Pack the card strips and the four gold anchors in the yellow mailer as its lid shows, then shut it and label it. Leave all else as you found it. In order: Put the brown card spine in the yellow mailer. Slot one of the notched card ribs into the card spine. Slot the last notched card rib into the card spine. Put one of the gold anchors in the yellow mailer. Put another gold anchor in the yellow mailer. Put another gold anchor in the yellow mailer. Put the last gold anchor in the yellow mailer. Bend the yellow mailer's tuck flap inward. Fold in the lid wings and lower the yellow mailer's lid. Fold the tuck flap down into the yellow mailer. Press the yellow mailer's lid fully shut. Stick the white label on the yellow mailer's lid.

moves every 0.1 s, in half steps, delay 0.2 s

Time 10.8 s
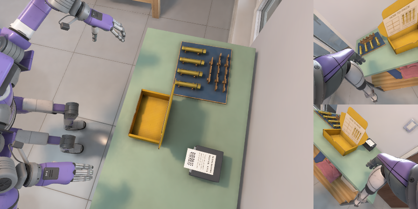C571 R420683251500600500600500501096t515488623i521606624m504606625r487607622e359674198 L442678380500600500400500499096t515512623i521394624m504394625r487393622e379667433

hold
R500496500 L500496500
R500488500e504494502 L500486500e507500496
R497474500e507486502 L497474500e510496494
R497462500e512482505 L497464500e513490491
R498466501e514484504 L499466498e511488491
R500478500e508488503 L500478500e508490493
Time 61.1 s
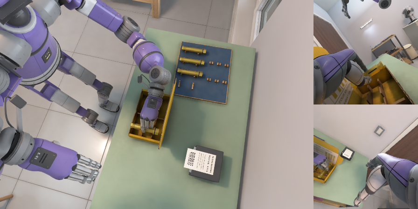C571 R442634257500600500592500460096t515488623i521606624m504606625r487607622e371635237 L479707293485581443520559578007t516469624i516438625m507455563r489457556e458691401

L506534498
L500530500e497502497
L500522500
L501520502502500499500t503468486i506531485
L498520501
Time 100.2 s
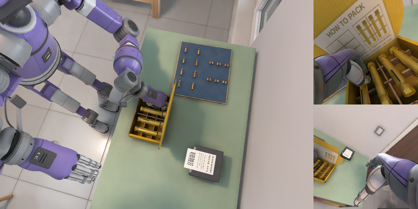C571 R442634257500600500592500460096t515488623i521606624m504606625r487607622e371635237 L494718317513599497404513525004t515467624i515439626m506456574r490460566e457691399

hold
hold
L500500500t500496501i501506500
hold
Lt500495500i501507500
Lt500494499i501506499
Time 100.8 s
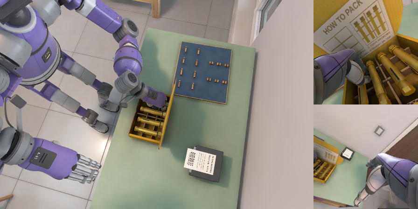C571 R442634257500600500592500460096t515488623i521606624m504606625r487607622e371635237 L494720317513599497404513525001t515465625i516442626m506456574r490460566e456692399

Lt500496499i500503499
Lt500491497i501507497m501500499r500500499
Lt501485494i502513494m501500497r500500497
Lt502482493i503516493
Lm500500497r500500497
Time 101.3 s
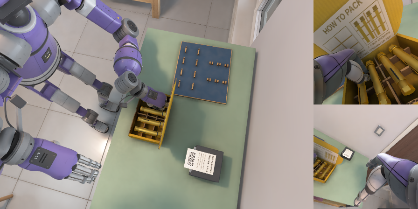C571 R442634257500600500592500460096t515488623i521606624m504606625r487607622e371635237 L494720317513599497404513525000t515462625i516447625m506456574r490460565e456692399

L501498502m500500497r500500497
Lm500500497
Lm500500497r500500497
L501498502
Lm500500497r500499497
hold
Lm500500497r500499498
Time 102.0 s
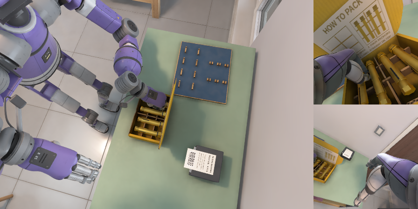C571 R442634257500600500592500460096t515488623i521606624m504606625r487607622e371635237 L494720318513599497404513525000t516461624i517448625m507456567r490460559e456692399

hold
hold
L500498503m500499498r500498499
hold
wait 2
L500498500
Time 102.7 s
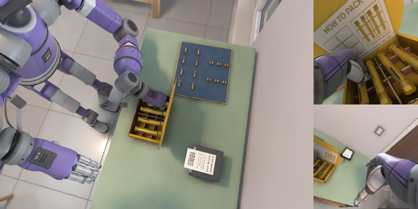C571 R442634257500600500592500460096t515488623i521606624m504606625r487607622e371635237 L494720318513599497404513525000t516461624i517448625m507455563r490457556e456692400

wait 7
L499496498
hold
L500498497
hold
hold
L499498498
hold
Lt501487495i502511495
Lt501496499i501504499
Lt500501500i500499500
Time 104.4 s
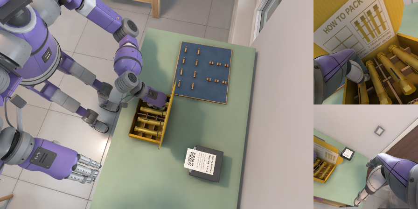C571 R442634257500600500592500460096t515488623i521606624m504606625r487607622e371635237 L494720318513599497404513525000t515461624i517447625m507455563r490457556e456692399

Lt500501500i500499500
Lt500502500i499499500
Lt501502500i500498500
L500500500t501504500i500496500
Lt500502500
Li499495500
hold
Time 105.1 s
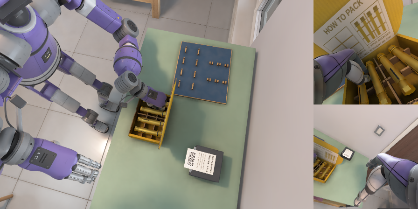C571 R442634257500600500592500460096t515488623i521606624m504606625r487607622e371635237 L494720318513599497404513525000t515465624i517445625m507455563r490457556e456692399

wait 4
Li500500499
Li500501500
L500498500
L498484501
L494466502
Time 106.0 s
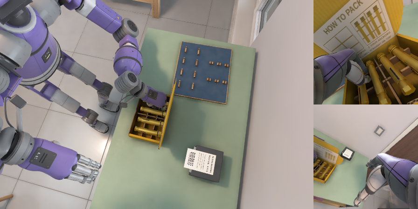C571 R442634257500600500592500460096t515488623i521606624m504606625r487607622e371635237 L494720318513599497404513525003t515466624i516441624m507455563r490457556e456692399

L483452504m500500502r500501502
L473444505500502500500t500501500i500499500m500501504r500502506
L464436507500510500500m500503506r500503507e514486498
L461434507500518500500m500501507r500502506e520482504
L467444508500526500500r500501504
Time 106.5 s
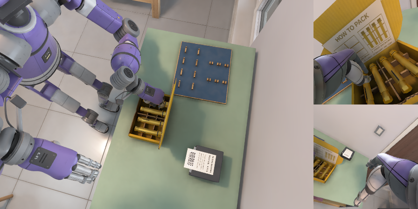C571 R442634257500600500592500460096t515488623i521606624m504606625r487607622e371635237 L490711318513599497404513526003t515466624i516441625m507456564r490458558e458691398

L473456505500532500500m500500503r500500503
L477464504500534500500m499500502
L477466504500536500500m499500502
L477466504501536502500m500500502
L479468503500532500500m500499502
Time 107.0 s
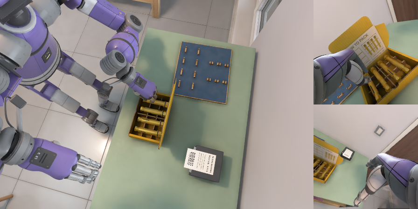C571 R442634257500600500592500460096t515488623i521606624m504606625r487607622e371635237 L482697320513599493413514547003t515467624i516440625m507457571r490460565e462687402

L483474502500526500500
L487480500498520501500
L494488500498512501500
hold
hold
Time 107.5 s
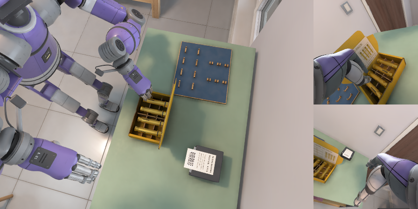C571 R442634257500600500592500460096t515488623i521606624m504606625r487607622e371635237 L477690320510599490428514568004t515467624i516440625m506456574r490460566e465684406

hold
hold
L500502500
L501504502
hold
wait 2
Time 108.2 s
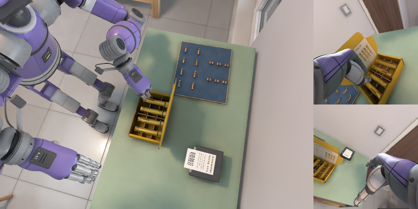C571 R442634257500600500592500460096t515488623i521606624m504606625r487607622e371635237 L477690320510599490430514570004t515467624i516440625m506456574r490460566e465684407

B499498501
B496494505
B493488510
B490482515
B486476519
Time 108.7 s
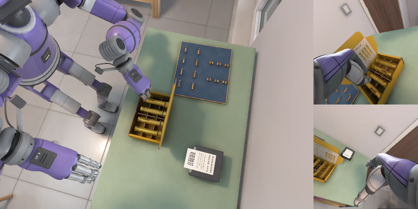C571 R442634257500600500592500461096t515488623i521606624m504606625r487607622e371635236 L476690321510599490429514569004t515467624i516440625m506456574r490460566e464684407

B483471524
B482467527
B480464530
B479463530
B479462531
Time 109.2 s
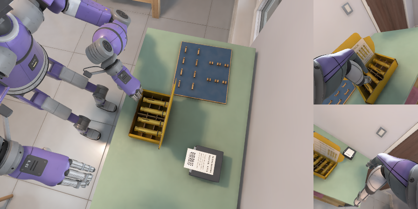C571 R437634253500600500595500468096t515488623i521606624m504606625r487607622e369635228 L467690319511599491424514563004t515467624i516440625m506456574r490460566e449684405

B479462531
B481465528
B483469526
B485473523
B487478518
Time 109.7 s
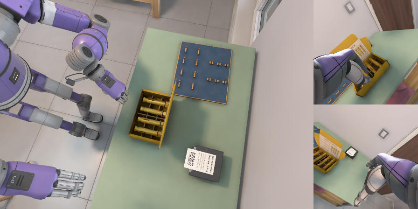C571 R432634247500600500598500478096t515488623i521606624m504606625r487607622e367635215 L454690316512599492417514555004t515467624i516440625m506456574r490460566e427684399

B490483513
L500500500 B494489509
hold
hold
hold
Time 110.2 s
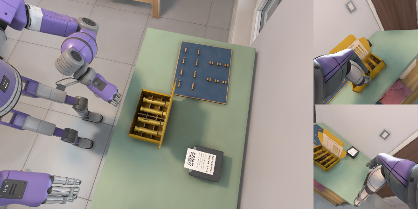C571 R429634243500600500599500484096t515488623i521606624m504606625r487607622e366635207 L448690314512599493415514550004t515467624i516440625m506456574r490460566e415684395

hold
hold
hold
hold
hold
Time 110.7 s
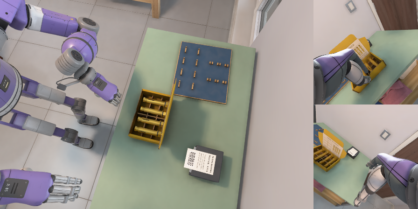C571 R430634244500600500599500484096t515488623i521606624m504606625r487607622e367635207 L448690314512599493415514550004t515467624i516440625m506456574r490460566e415684395

Rm500498500
Ri498500500m500481499r500489501
Ri496500500m500456485r500458494
Ri495500500m502445462r502437467
Rm502459456r503449447
Ri498500500m502482469r502477457
Rr501496479
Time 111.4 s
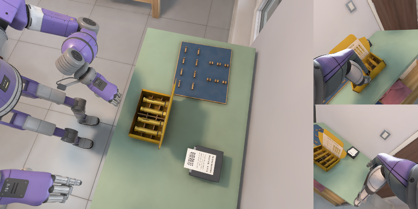C571 R430634244500600500599500484081t515488623i517606624m504562610r488563614e367635207 L448690314512599493415514550004t515467624i516440625m506456574r490460566e415684395

Rm500499493r500499493
Rr500500495 Lt500501500i499499500
R511510504503500500500 L511492501499498498500t500505500i499495500
R526526509508500501500e497502500 L528480505496496495500
R548546516516498500500e497510500 L552466508492492494500
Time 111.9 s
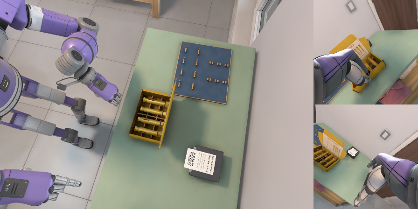C571 R430634244500600500599500484072t515488623i516605624m506544576r490539568e367635207 L448690314512599493415514550004t515467624i516440625m506456574r490460566e415684395

R565560520521498500500e510524505 L570454511489488491500
R578574525524498500500e523538512 L580446513487488488500
R583578526524498500500e530544516 L583446513487488488500
R585580527527498501500e534554521 L584444515487486488500
R580578526527498501500e535556525 L583446513487486488500
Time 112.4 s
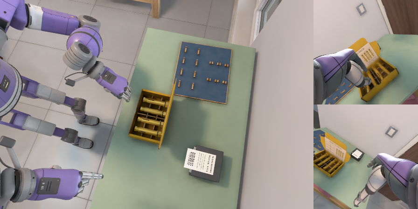C571 R442646249499599514599503485072t515488623i516606624m506544575r490540566e369640208 L462681316519597487412523542011t515471624i515435625m506456574r490460566e418680395

R580580526526498499500e535554528 L584446512487486488500
R582578527526500499500e536548532 L586448510488488486500
R583580529526500499500 L589456505490490488500
R583578529526498499500 L592470497492492491500
R582580527526498499500 L586486489495494494500
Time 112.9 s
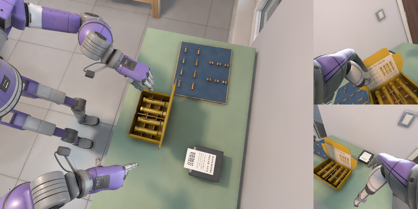C571 R464666256498593537599507488072t515488623i516606624m506544575r490540566e378653215 L485666319531593479411536528011t515472624i515435625m506456574r490460566e423674393

R582580527527498501500 L573496487
R573572524524500500500 L546502489
R561558521518500500500 L520504493
R537534513511500498500
R517516507
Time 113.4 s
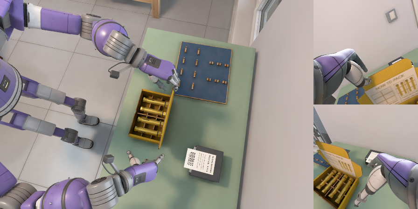C571 R484686264496582557599511492072t515488623i516606624m506543575r490540566e390663228 L504662317536590477412541523011t515472624i515435625m506456574r490460566e428668386

L498500501
hold
hold
L500500500
L500502500t500496500i500502500
L499514498t500495500i500504500
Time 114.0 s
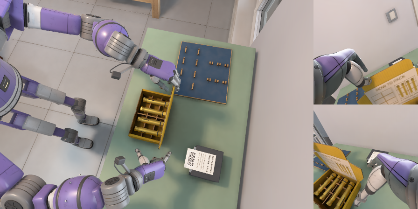C571 R489690266496579561599510492072t515488623i516606624m506543575r490540566e393665232 L505662317536590477412541523011t515472624i515435625m506456574r490460566e428668386

L499528498t500495500
L502532499499500498500t500495500i500504500
L500530500t500496500i500504500
Lt500496500i500504500
L500506500t500496500i500504500
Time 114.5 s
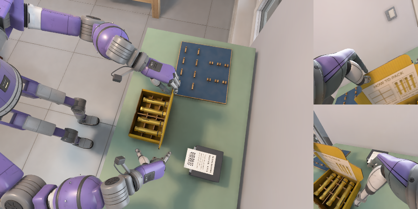C571 R489690266496579561599510492072t515488623i516606624m506543575r490540566e393665232 L505668316537590476412542523002t515465624i516440625m506456574r490460566e426671387

Lt500496500i501504500
Lt500495500i501505500
Lt500498500i500503500
L497502500499500498500t501491497i501509497m500500499r500500499
L489504502497500487500t502483493i503517492m500500497r500500497
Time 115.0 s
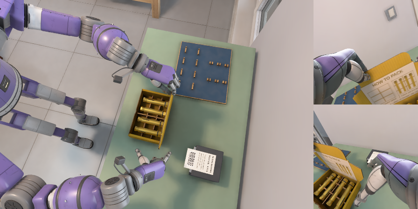C571 R489690266496579561599510492072t515488623i516606624m506543575r490540566e393665232 L505669316537590476412542523000t515461625i516444626m506456574r490460566e426672387

L483508504493500477500t503478490i505522489
L477512507492500470500i504521490m500500497r500500497e464544531
L476514505491500468500t502479491i504522490m500500497r500500497e458546531
L476518505491500465500m500500497
L478524506491500465500t502480492m500500497r500500497
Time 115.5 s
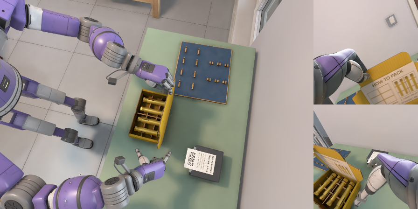C571 R489690266496579561599510492072t515488623i516606624m506543575r490540566e393665232 L501670317551581472420557520000t515458624i516445625m506456571r490460562e421678391

L481530503492500467500
L484534503492500467500t502482492m500500497r500499497
L487538500491500468500
L490540501494500471500t502486494i504526489m500500497r500499498
L496536498
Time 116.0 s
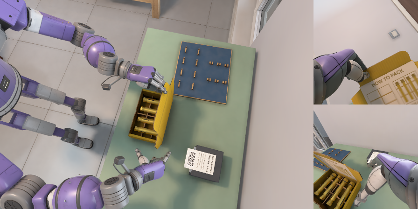C571 R489690266496579561599510492072t515488623i516606624m506543575r490540566e393665232 L497672319573559466442580515000t516454623i517442626m506456566r490459558e407691395

Lt502485493m500499498r500499499
hold
L507518499501500502500
Lm500500499r500499499
hold
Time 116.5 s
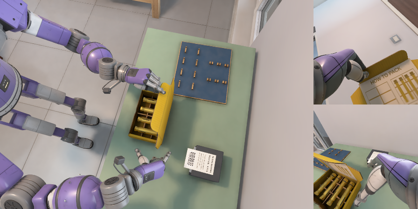C571 R489690266496579561599510492072t515488623i516606624m506543575r490540566e393665232 L495674319579550465451586512000t515451621i515440627m506455563r490458556e399698392

L506522498t502491496i504520493r500499500
L509542498499498498500t501497499i501506499r500500501
L509560498498500494500t500501500i499500500m500500501r500501501e464528470
L507556496501500502500t499503500i499500499
L509538498505500515500t499504501i499503499
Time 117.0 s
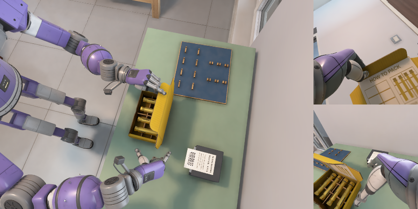C571 R489690266496579561599510492072t515488623i516606624m506543575r490540566e393665232 L496678319580548464453588511000t516450621i516437628m506455563r490457556e397699391

L508508501507498526500t500504501i501509498
L504490502509498537500t500509501i501510497m500500502r500501502
L503480503511500543500t500517502i501507496m500500503r500501505
L504478502513500542500t500522502i501501496m500503507r500501505
L506478500513500542500t500523502i501494497m500503509r500501506
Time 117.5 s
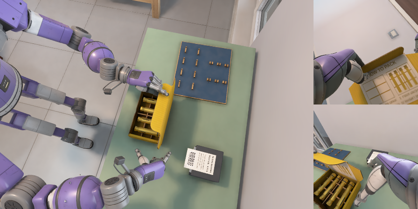C571 R489690265496579561599510492072t515488623i516606624m506543575r490540566e393665232 L496679318572561467440578515002t515458622i514428627m506455564r490459558e402696394

L507474502510502542500t500522501i501486498m500500510r500501505e562436499
L509474511506504540500t500521500i501480499e552438505
L512478524504506539500t500520500i500482501m500499502r500500502
L516488539499510538500t500516501i499483502m500500499
L519494552493514538500t500517499i499489501
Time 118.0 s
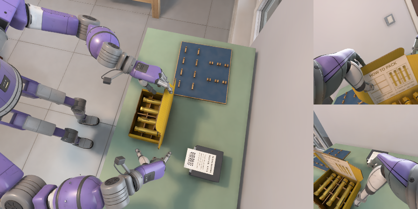C571 R489690265496579561599510492072t515488623i516606624m506543575r490540566e393665232 L497674320545585472417551521043t515492624i516411624m506456576r490460565e417681396

L520496560489516536500t500511498i500492499
L520498560489516536500i500496499
L520508551488514535500
L524518543488512535500
L529536536488512535500
